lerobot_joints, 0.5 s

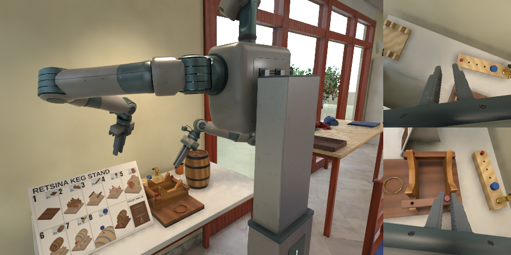R joints 28 24 -55 115 -136 73 -14, 486 43 179, 16 56 -81, 97 -22 4, 15. L joints 88 55 -108 119 53 -71 -76, 603 322 290, 39 11 -92, 48 -87 10, 25. Torso joints 919. Base. Camera -463 671 636, 77 -60 -21, -62 -78 -3
{"right_j1.pos": 28.1, "right_j2.pos": 23.8, "right_j3.pos": -55.1, "right_j4.pos": 114.7, "right_j5.pos": -135.6, "right_j6.pos": 73.1, "right_j7.pos": -14.2, "right_grip.pos": 11, "left_j1.pos": 87.8, "left_j2.pos": 54.9, "left_j3.pos": -108.5, "left_j4.pos": 119.3, "left_j5.pos": 53.5, "left_j6.pos": -71.4, "left_j7.pos": -76.0, "left_grip.pos": 19, "t1.pos": 918.8, "forward.pos": 0.0, "left.pos": 0.0, "turn_left.pos": 0.0}

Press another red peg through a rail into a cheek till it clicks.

{"right_j1.pos": 19.1, "right_j2.pos": 25.1, "right_j3.pos": -58.6, "right_j4.pos": 120.8, "right_j5.pos": -142.5, "right_j6.pos": 70.8, "right_j7.pos": -11.2, "right_grip.pos": 0, "left_j1.pos": 87.8, "left_j2.pos": 54.8, "left_j3.pos": -108.5, "left_j4.pos": 119.1, "left_j5.pos": 53.5, "left_j6.pos": -71.4, "left_j7.pos": -76.1, "left_grip.pos": 19, "t1.pos": 918.8, "forward.pos": 0.0, "left.pos": 0.1, "turn_left.pos": 0.0}
